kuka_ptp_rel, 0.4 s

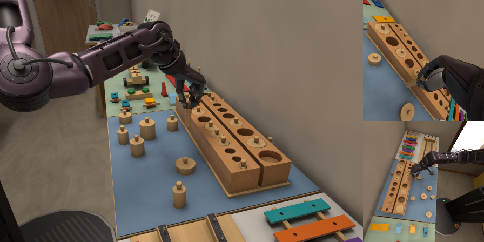R joints -22 36 24 117 32 -67 14, 354 -394 152, -1 -1 -100, 97 -26 -1, 5, tips 13 30 104, 20 47 105, 5 47 106, -9 35 49, -18 34 45. Torso joints 758. Base. Camera -116 -827 423, 64 62 -45, 70 -72 -1

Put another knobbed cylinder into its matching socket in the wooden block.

PTP_REL {A1 19.39, A2 6.07, A3 -21.41, A4 -5.65, A5 -5.92, A6 -4.61, A7 14.13}
GRIP(0.0)
